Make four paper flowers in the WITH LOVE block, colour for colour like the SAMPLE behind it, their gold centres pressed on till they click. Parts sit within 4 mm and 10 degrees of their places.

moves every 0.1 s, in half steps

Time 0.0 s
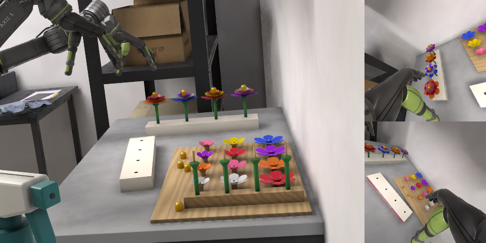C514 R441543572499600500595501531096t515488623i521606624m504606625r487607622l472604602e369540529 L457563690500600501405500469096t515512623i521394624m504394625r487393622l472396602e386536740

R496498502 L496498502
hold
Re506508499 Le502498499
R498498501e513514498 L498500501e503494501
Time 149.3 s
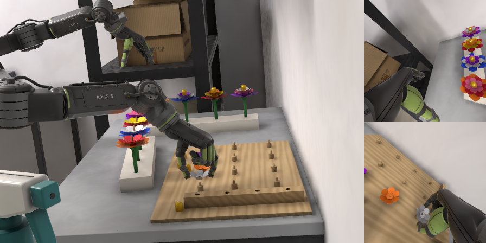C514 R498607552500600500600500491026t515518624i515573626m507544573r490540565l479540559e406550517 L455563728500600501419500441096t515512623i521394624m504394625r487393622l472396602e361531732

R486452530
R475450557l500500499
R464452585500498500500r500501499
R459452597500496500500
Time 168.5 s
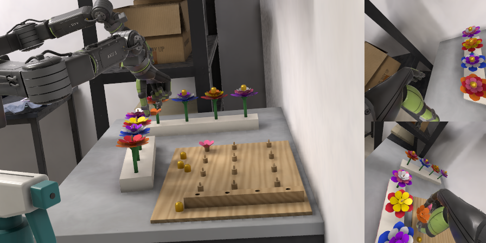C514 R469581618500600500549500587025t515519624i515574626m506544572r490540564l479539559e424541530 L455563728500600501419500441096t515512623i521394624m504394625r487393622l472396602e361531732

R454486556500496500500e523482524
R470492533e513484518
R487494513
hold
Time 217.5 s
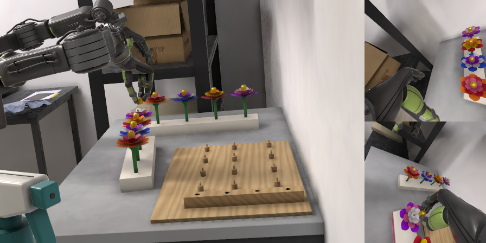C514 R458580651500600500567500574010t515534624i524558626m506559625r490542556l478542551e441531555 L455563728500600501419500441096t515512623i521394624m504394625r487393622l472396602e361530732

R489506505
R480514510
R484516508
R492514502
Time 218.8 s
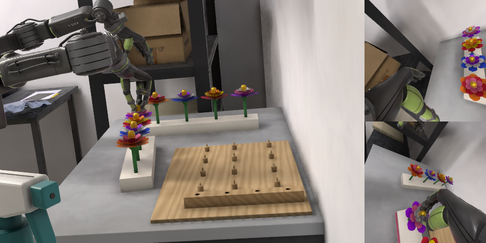C514 R456586652500600500567500574009t515535624i524558625m506559625r490543556l478542551e442533556 L455563728500600501419500441096t515512623i521394624m504394625r487393622l472396602e361530732

R496512502m499485492e502498499
R496516500i496483493
R497522499m499485493
R496522497
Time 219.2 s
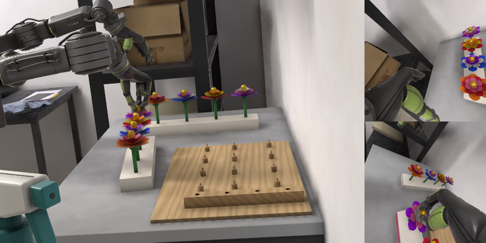C514 R456587652501600501567499574007t515536624i525557625m506559624r490543556l478542551e442533557 L454562728500600501419500441096t515512623i521394624m504394625r487393622l472396602e361530732

hold
hold
R498520496
Rt504527488i496486494m500487494l500500499
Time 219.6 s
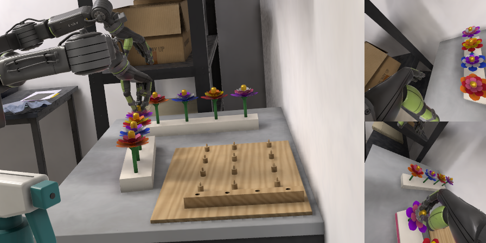C514 R456587652501600501567499574007t515536624i525557625m506559624r490543556l478542551e442533557 L455562728500600501419500441096t515512623i521394624m504394625r487393622l472396602e361530731

R496510497t503520492i497489496m500490496
R496500496t502516494i497491497m500492497
R496490497t501513496i498493498m500494498
R495484498t501510497i498494498m500495498
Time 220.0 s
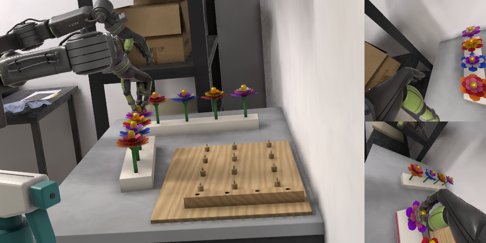C514 R456585652500600500567500574009t515535624i525558626m506559625r489543556l478542551e442532557 L455563728500600501419500441096t515512623i521394624m504394625r487393622l472396602e361530732

R496484500t501507498i498495498m500496498
R496490500t501506499i499497499m500497499r500500501l501500501
Rt500505499r500499502l501499502
Rm500498499r500499502l501499503
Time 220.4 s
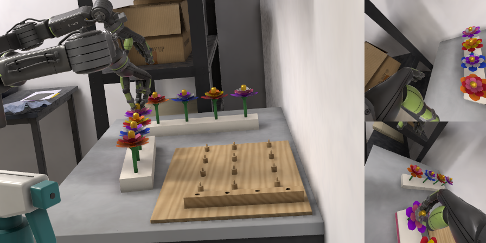C514 R456584652500600500567500574010t515534625i525558626m506560625r490542558l478541552e442532556 L455562728500600501419500441096t515512623i521394624m504394625r487393622l472396602e361530732

Rr500499502
R498500501r500499502
R497506499i499497499m500497499l500500501
R497512499
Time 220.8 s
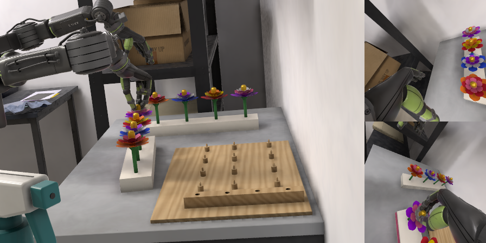C514 R456585652500600500567500574011t515534625i525558626m506560625r490541560l478540554e442532556 L455563728500600501419500441096t515512623i521394624m504394625r487393622l472396602e361530732

R497510499t500505499r500500501l501500501
Rt500504499
Ri499498499m500498499r500500501l501500501
hold
Rt500503499
R498498501t500501500i500499500m500499500
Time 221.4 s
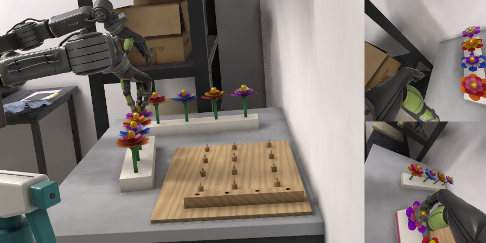C514 R456586652500600500567500574011t515533625i524558625m506560625r490541561l479540555e442533556 L455563728500600501419500441096t515512623i521394624m504394625r487393622l472396602e361530732

R496496502t500499500i500501500m500501500
R496492500t500497500i500503500m500503500
R496486500t500495500i500505500m500505500
R497478499t500486500i500516500m500515500r500500502l500500502
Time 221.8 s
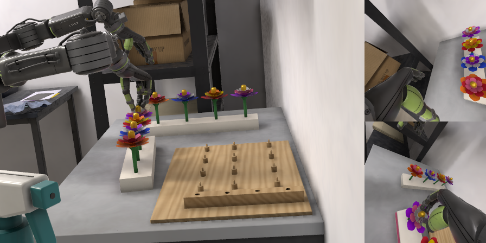C514 R456584652500600500567500574020t514529625i524563626m506564625r490541561l479540555e442532556 L455563728500600501419500441096t515512623i521394624m504394625r487393622l472396602e361530732

R496474502t500488500i500513500m500512500r500499503
R495466503t500493500r500499503
R485460505m500501500r500500502l500500502
R457460517r500500502e504474521
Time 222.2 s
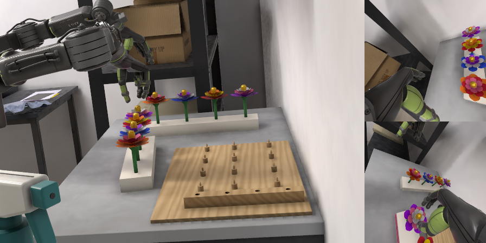C514 R454577653500600500567500574040t514519625i524574626m506574625r490541565l478540558e442530557 L455563728500600501419500441096t515512623i521394624m504394625r487393622l472396602e361530732

R429466529i499500500e508468534
R413470537500500500500l500499501e511466548
R410472538e511466557
R411470537e507462564
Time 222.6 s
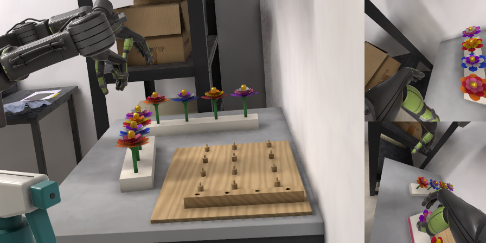C514 R436571660500600500567500574040t514519625i523574626m506574625r490540566l478539559e444523566 L455563728500600501419500441096t515512623i521394624m504394625r487393622l472396602e361530732

R411470537l501500500e504458570
R413470537
R417472535
R433478527501500502500
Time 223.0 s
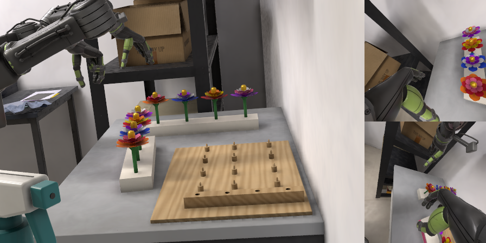C514 R419565667501600500567500574040t514519625i523574626m506574625r490540566l479539559e443514582 L455563728500600501419500441096t515512623i521394624m504394625r487393622l472396602e361530732

R453484517
R475490508
hold
hold
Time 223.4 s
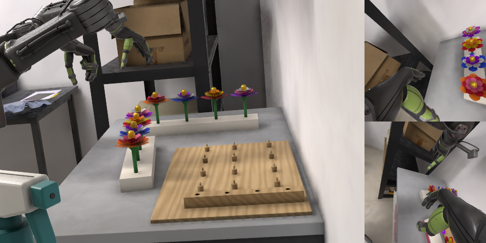C514 R414564669500600500568500574040t514519625i523574626m506574625r490540566l479539559e442511588 L455563728500600501419500441096t515512623i521394624m504394625r487393622l472396602e361530732

hold
hold
hold
hold
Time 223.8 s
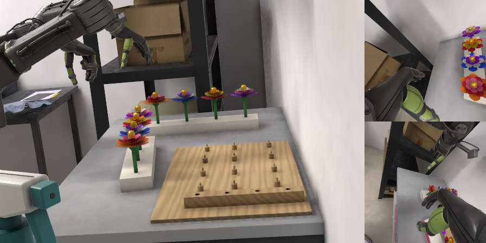C514 R414564669500600500567500574040t514519625i523574626m506574625r490540566l479539559e442511588 L455563728500600501419500441096t515512623i521394624m504394625r487393622l472396602e361530732

hold
hold
hold
hold
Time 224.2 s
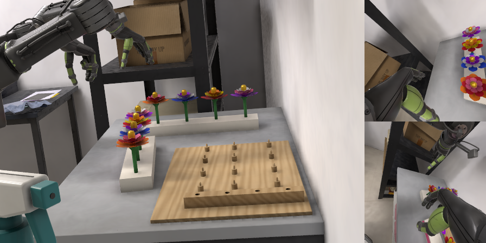C514 R414564669500600500567500574040t514519625i523574626m506574625r490540566l479539559e442511587 L455563728500600501419500441096t515512623i521394624m504394625r487393622l472396602e361530732

done
